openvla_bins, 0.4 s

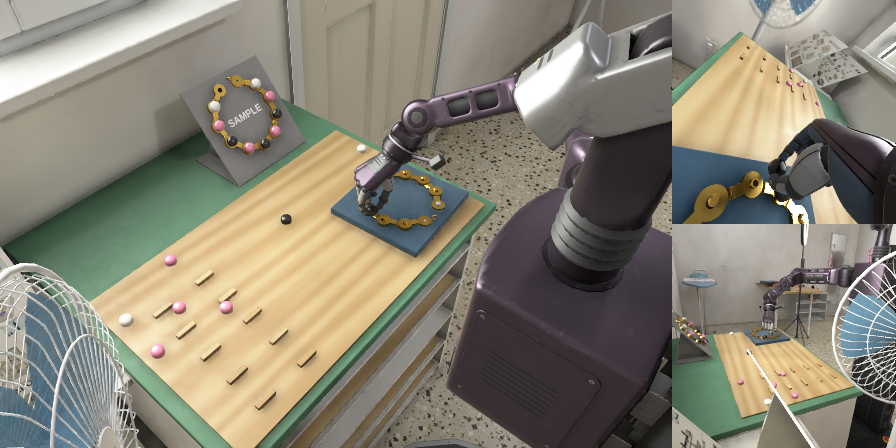R 73 -32 1056, 0 71 71, -91 30 -29, 9, tips 12 24 104, 13 54 105, 5 38 53, -9 36 47, -18 35 42. Base. Camera 793, 0 -70 -71

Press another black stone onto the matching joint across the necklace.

165 83 173 128 125 125 0 128 128 128 128 128 128 128 128 128 128 128 128 128 128 128 128 128 128
